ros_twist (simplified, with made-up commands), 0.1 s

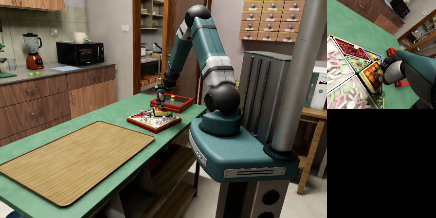R 194 -550 82, -4 3 -100, 26 -97 -4, 5, tips 16 38 124, 22 61 126, 5 55 124. Base. Camera 354 680 519, -13 -93 -34, -99 12 4

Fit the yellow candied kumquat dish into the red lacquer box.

twist: {linear: {x: 0.001, y: -0.003, z: -0.027}, angular: {x: -0.06, y: -0.04, z: -0.04}}
gripper: {position: 0.000}
thumb: {thumb_x: 0.000, thumb_y: 0.000, thumb_z: 0.000}
index: {index_x: 0.000, index_y: 0.000, index_z: 0.000}
middle: {middle_x: 0.000, middle_y: 0.000, middle_z: 0.000}
cmd_vel: {linear: {x: 0.000, y: 0.000}, angular: {z: 0.00}}
